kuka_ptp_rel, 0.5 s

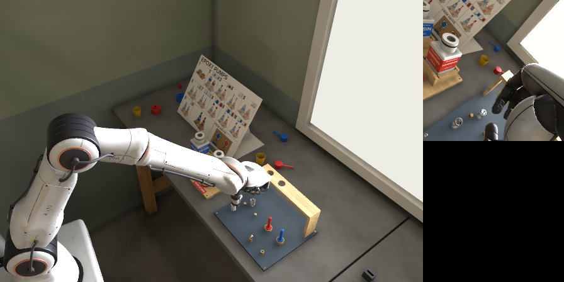R joints 9 24 104 44 35 -90, 695 6 945, 4 3 -100, 87 50 4, 8, tips 24 45 155, 25 88 157, 9 61 105, -14 57 94, -30 55 85. Torso joints 525. Base. Camera 241 -658 1942, 33 65 -68, 89 -46 -1

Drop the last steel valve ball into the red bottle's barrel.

PTP_REL {A1 11.01, A2 8.55, A3 -4.90, A4 -0.73, A5 12.17, A6 -23.27}
GRIP(7.9)
